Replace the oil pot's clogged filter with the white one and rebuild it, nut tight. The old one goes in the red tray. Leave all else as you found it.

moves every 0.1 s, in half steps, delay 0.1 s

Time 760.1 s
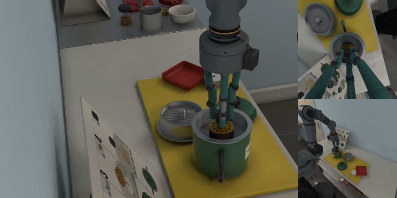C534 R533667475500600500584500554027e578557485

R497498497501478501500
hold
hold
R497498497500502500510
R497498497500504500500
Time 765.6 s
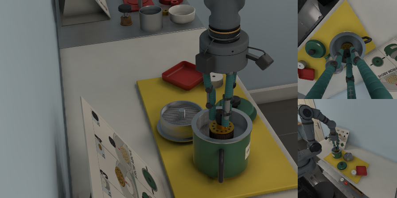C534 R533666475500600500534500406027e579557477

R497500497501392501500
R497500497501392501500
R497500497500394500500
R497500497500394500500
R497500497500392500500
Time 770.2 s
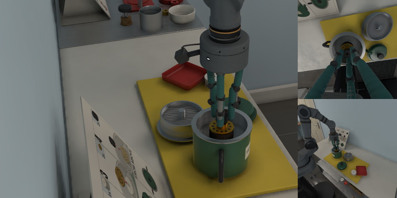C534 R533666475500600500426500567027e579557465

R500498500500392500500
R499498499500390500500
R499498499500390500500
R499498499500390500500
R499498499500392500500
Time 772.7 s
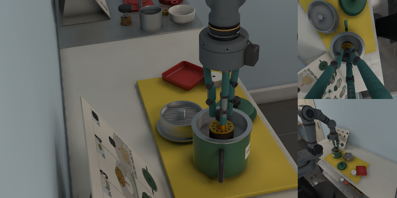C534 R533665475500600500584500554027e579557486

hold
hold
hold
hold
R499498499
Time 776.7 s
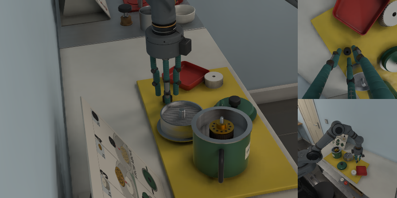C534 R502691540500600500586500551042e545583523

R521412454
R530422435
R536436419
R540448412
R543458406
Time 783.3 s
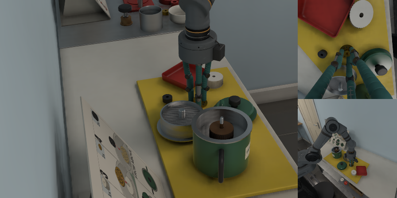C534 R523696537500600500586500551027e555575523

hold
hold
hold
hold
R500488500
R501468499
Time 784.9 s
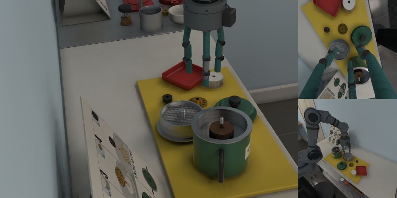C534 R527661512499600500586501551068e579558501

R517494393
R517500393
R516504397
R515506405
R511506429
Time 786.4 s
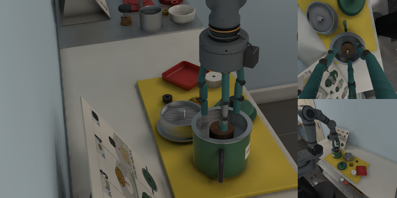C534 R533667475500600500586500551068e578557486

R500536500
R501518501
hold
R501500499
R501500499500500500474
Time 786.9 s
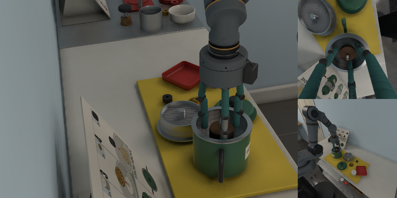C534 R533675475500600500586500551068e572559485

hold
hold
hold
hold
hold
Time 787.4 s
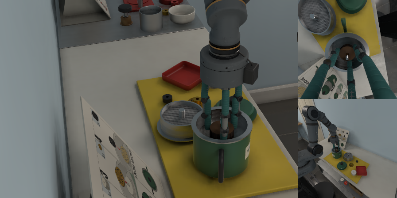C534 R533675475500600500586500551053e572559485

hold
hold
hold
hold
R499484501
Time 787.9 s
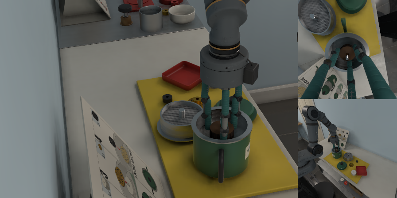C534 R533675475500600500586500551052e572559485

R499466501
R500452500
R500444500
R500436500
R499432501500502500500
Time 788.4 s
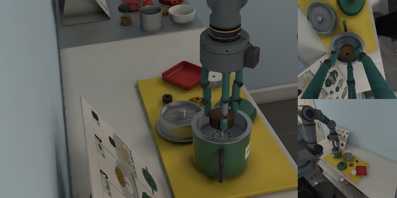C534 R533664475500600500586500551052e579557486

R499436510500504500500
R497448524
R489468556500504497500
R484490588500504497500
R483508607500504500500
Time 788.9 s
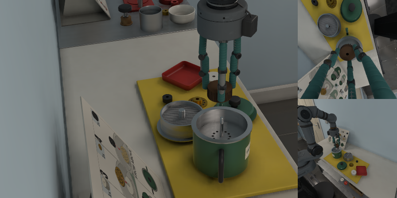C534 R532651483500600500588500548052e586556490

R483518612501504501500
R485526611501504501500
R483532610501504501500
R483534607501504501500
R483536607501504501500
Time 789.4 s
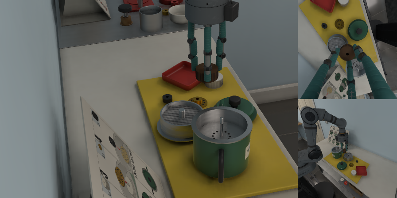C534 R527657513501600499589500545052e580558502

R483540607501504501500
R484542605503504503500
R483544604503504503500
R484544603501504501500
R484548603501504501500
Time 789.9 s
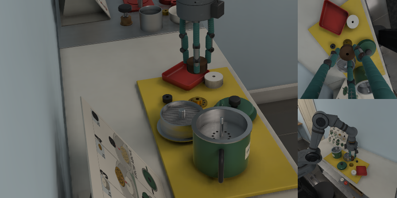C534 R523668541501600499591500542052e570564518

R483550601503504503500
R484552597503504503500
R486552588503504500500
R488544566503504500500
R490530540503504503500
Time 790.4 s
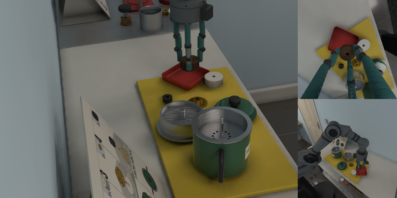C534 R519682566501600499592499539052e560577536

R495514517
hold
hold
hold
hold
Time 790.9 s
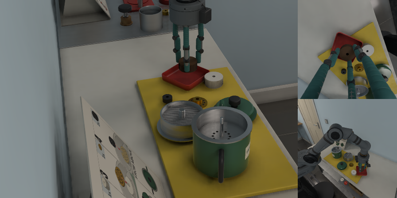C534 R518685570500600500593500537052e559581540

hold
R496508496
R494520492
R494532495
R497536497
R499532499
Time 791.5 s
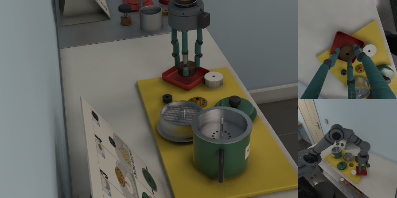C534 R517689569500600500593500537052e557583540

R501522499
R501510499
hold
hold
R500504500500500500512
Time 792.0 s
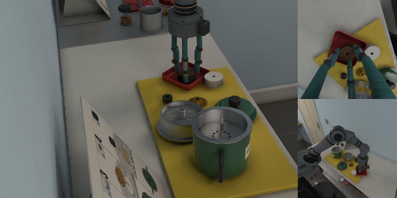C534 R517693568500600500593500537052e556585541

hold
R500504500
hold
hold
hold
hold
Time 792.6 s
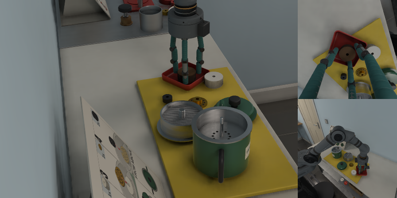C534 R517694568500600500593500537064e556585541

hold
R500486500
R500470500
R503460500
R507460498499502499504
R515472495499516499500
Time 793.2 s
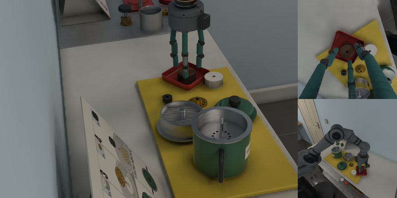C534 R517687568500600500593500537064e557582540

R524486492500530500500
R531492487500538500500
R531492487500538500500
R532496486500538500500
R533502485499538499500
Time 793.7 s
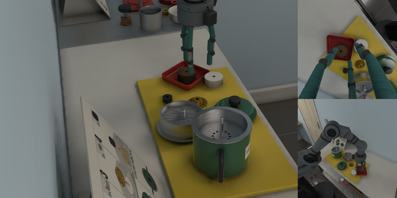C534 R525684565499600500600501505068e564575537

R535504486499538499500
R536506487499536499500
R535508486500536500500
R531508487500538500500
R522506491500538500500
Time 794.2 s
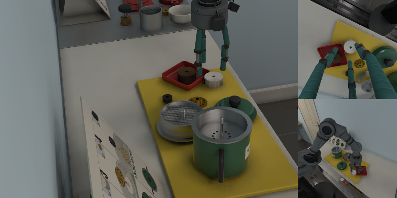C534 R535685562499600500595501470068e568571535

R515506495499538499500
R513508495499536499500
R513508495500534500500
R507504495500522500500
hold
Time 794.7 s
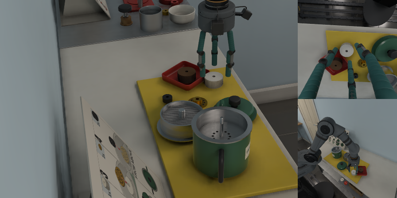C534 R538687560499600500582500443068e569570534

hold
hold
R496514504501498499500
R493528507501496499500
R493534505500496500500
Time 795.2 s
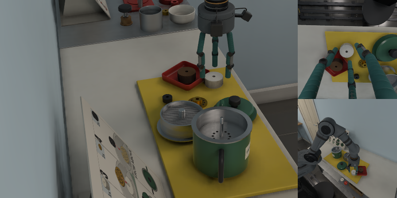C534 R537690561500600500583500444068e566572535

R496532502
R500520500
R500514497499500499473
hold
hold
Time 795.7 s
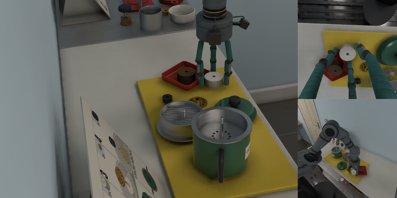C534 R537694562500600500583500444062e564575537

hold
R499500499
hold
hold
hold
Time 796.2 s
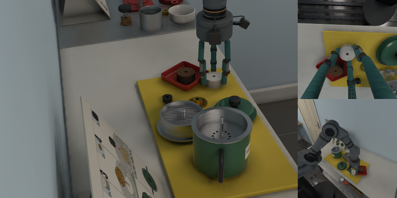C534 R537694561500600500583500444052e564575537

hold
hold
R500482500
R500462500
R500438494
R499420483
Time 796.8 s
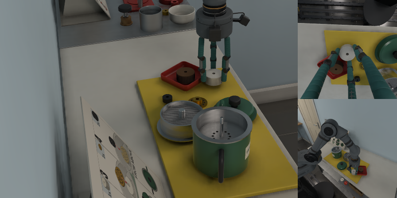C534 R537689561500600500583500444051e568571534

R498418455
R497426427
R495438405
R495448397e522470417
R494458391
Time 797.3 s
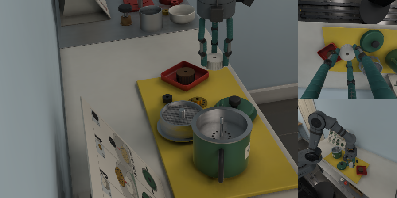C534 R536671547499600501583501444051e575562520

R494466388
R496472387
R496476387
R494480386
R494484386
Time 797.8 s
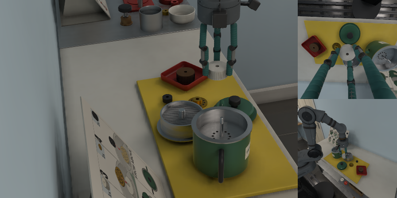C534 R535661518500600501583501444051e582557500

R495488384
R495490384
R496494387
R496500395
R495502420
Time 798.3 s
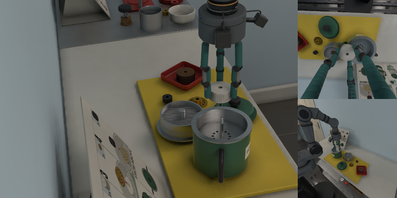C534 R533658485500600501583500444051e584556483

R497502448
R499502475
R501502493499500501500
R500500500
hold
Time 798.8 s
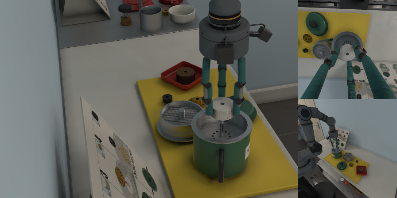C534 R533659475500600500583500444051e584556480

R499500501
R499506501
R499514501
R500518500
R500518500
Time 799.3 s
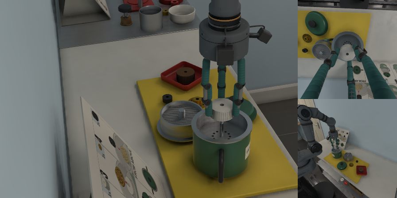C534 R533661475500600500583500444051e582557480

R500516500
R500514500
R500508500
hold
R500500500
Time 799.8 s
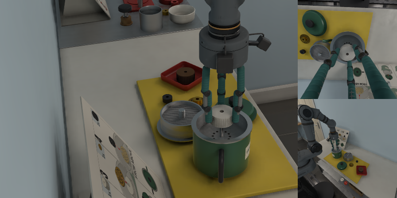C534 R533664475500600500583500444051e581557480

hold
R500502500
R500514500
R500528500
R500542500
R500546500
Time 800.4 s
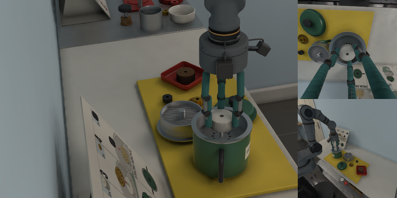C534 R533670475500600500583500444051e576557479

R501538499
R503524500499500501500
R501512501
hold
hold
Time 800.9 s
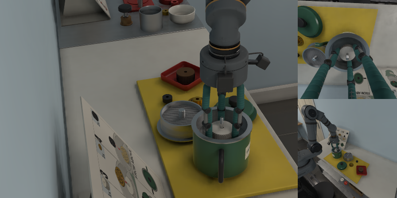C534 R533675475500600500583500444051e572558479

R500504500500500500516
hold
hold
hold
hold
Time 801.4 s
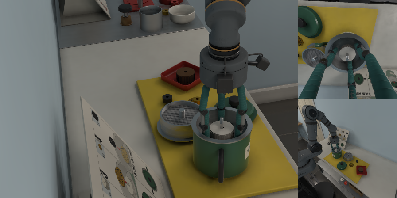C534 R533676475500600500583500444068e572558479

hold
R499482501
R499460501
R500432500
R500410503500500500470
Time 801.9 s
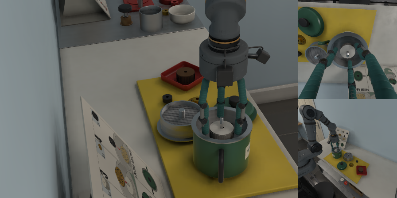C534 R533670475500600500583500444068e576557480

R498412517
R494428538
R489456568
R484482594
R484506608
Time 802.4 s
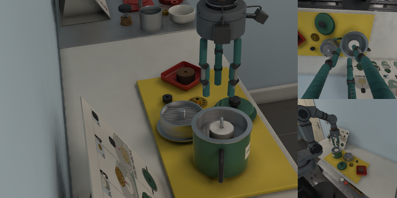C534 R531652488499600499583500444038e586556487

R485522611501500499500
R484536608
R484546603
R485554598
R485560595
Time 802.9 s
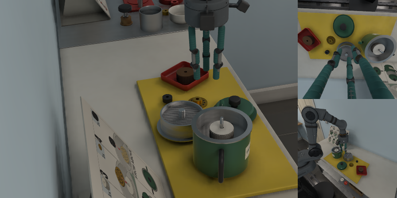C534 R527662517501600499583499444038e574559501

R485570587
R488580578
R490586564
R492588547
R495572526
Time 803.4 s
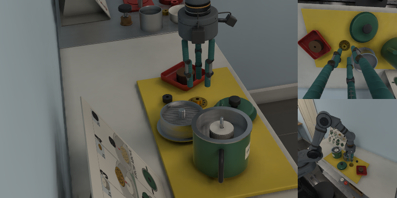C534 R524681535501600499583499444038e563566514

R498550509
R500524500
hold
hold
hold
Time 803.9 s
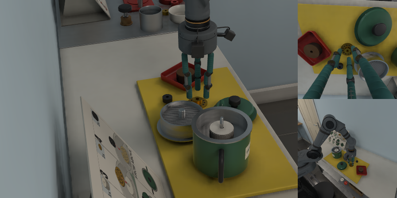C534 R523690537500600500583500444038e557571520

hold
R499512499
R497524497
R499528499
R500526500
R500516500
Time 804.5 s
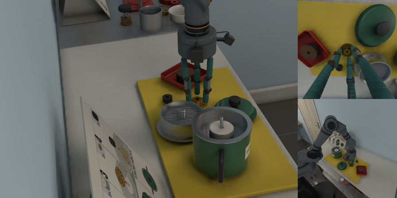C534 R523695537500600500583500444038e553574521

hold
hold
R500500500500500500474
hold
hold
hold
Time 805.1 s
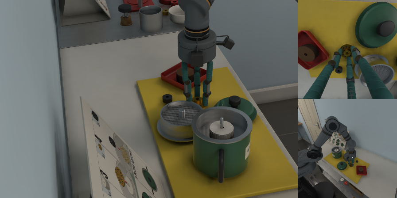C534 R523696537500600500583500444029e553574521

hold
hold
hold
hold
hold
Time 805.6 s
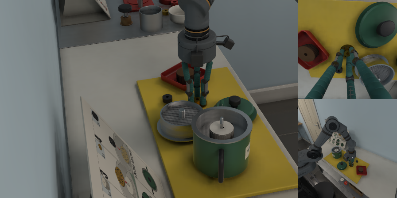C534 R523696537500600500583500444022e553574521

hold
R500484500
R501468499
R501442490
R503424476
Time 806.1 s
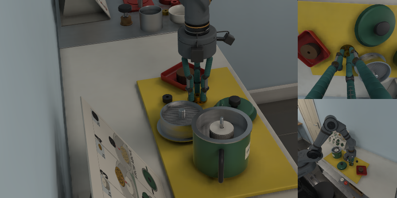C534 R523691536500600500583500444022e555572520

R507416457
R509420443
R510428430
R512436422
R514444415
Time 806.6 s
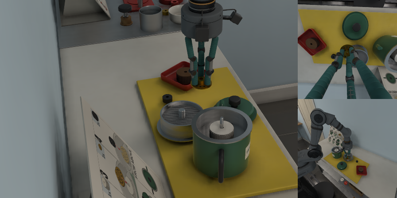C534 R526669520499600500583501444022e571560504

R512450410
R513458406
R515466405
R516476400e528494447
R514486399
